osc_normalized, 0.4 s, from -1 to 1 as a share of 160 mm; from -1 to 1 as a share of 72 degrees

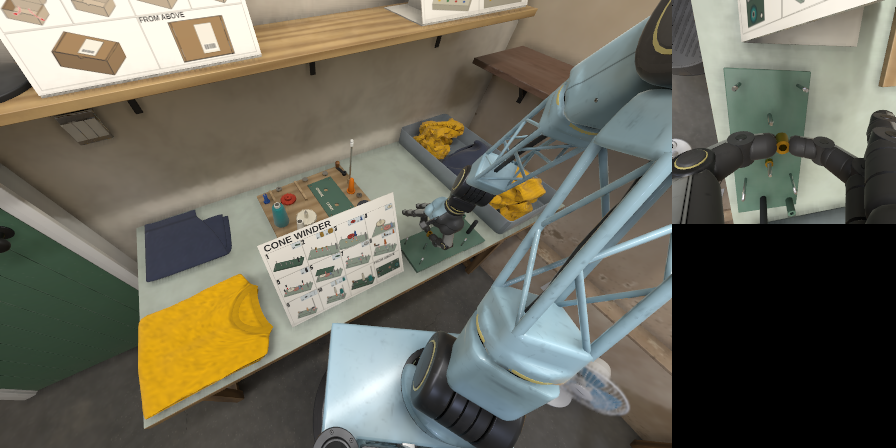R 521 -67 883, 15 9 -98, 86 48 18, 10, tips 0 -19 157, 30 105 172, 0 14 159, -30 109 170. Base. Camera 13 209 1596, 59 5 -81, 9 -100 0

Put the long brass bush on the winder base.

[-0.039, -0.034, -0.151, -0.004, -0.003, 0.003, 1.00, 0.000, 0.000, 0.000, 0.000, 0.000, 0.000, 0.000, 0.000, 0.000, 0.000, 0.000, 0.000, 0.000, 0.000, 0.000]
